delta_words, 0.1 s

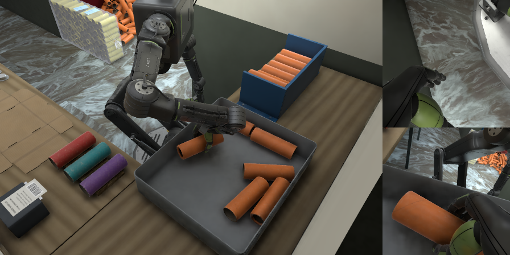R 30 829 728, -17 98 -11, -52 1 85, 46, tips 16 17 124, 21 79 125, 4 77 125, -13 76 122, -27 78 109. L -11 1330 1525, -62 72 30, -74 -67 8, 96, tips 15 12 123, 21 -106 124, 4 -106 125, -13 -107 122, -28 -104 102. Base. Camera 1685, -1 71 70, 100 1 0

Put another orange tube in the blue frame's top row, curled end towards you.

R up 55 away 1 tipaway 0 close 15t498513498i500491499m500496500r500497499l501498500 L right 0t500500500 B500500500
